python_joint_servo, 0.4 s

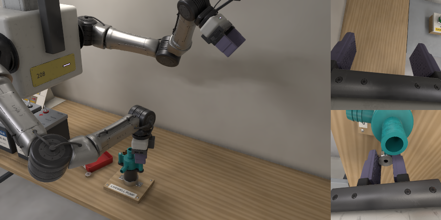R joints 59 15 -82 96 60 -92 57, 452 12 155, 0 0 -100, -36 93 0, 22. L joints 79 16 -41 86 27 -95 38, 699 129 593, 82 0 -57, 0 -100 0, 94. Torso joints 462. Base. Camera 865 -692 808, -37 80 -48, 89 44 5
right.servo_j([1.030, 0.261, -1.437, 1.670, 1.052, -1.604, 0.999])
right.gripper.move(0.022)
left.servo_j([1.380, 0.282, -0.717, 1.504, 0.479, -1.650, 0.661])
left.gripper.move(0.094)
torso.move(0.462)
base.move(0.000, 0.000, 0.000)

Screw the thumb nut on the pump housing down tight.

right.servo_j([1.014, 0.259, -1.415, 1.667, 1.038, -1.619, 1.111])
right.gripper.move(0.000)
left.servo_j([1.381, 0.281, -0.717, 1.503, 0.479, -1.650, 0.661])
